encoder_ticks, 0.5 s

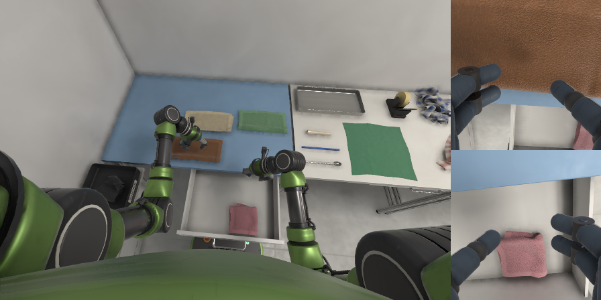R joints -10 -14 118 38 -89 102, 390 -99 900, 12 0 -99, 0 -100 -1, 48, tips 0 -33 145, 12 32 147, -12 32 147. L joints 6 7 92 41 -100 91, 511 193 876, 2 0 -100, 0 -100 0, 47, tips 0 33 145, 12 -32 147, -12 -32 146. Torso joints 707. Base. Head 6 63. Camera 95 7 1692, 45 5 -89, 10 -99 0
1933,1886,3392,2484,1038,3210,48,0,-33,145,12,32,147,-12,32,147,2114,2130,3096,2510,909,3081,47,0,33,145,12,-32,147,-12,-32,146,707,0,0,2048,2114,2765

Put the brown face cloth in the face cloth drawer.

1994,2088,3209,2501,960,3198,48,0,-33,145,12,32,146,-12,32,147,2112,2155,3014,2506,948,3049,48,0,33,145,12,-32,147,-12,-32,146,707,0,0,2048,2115,2765
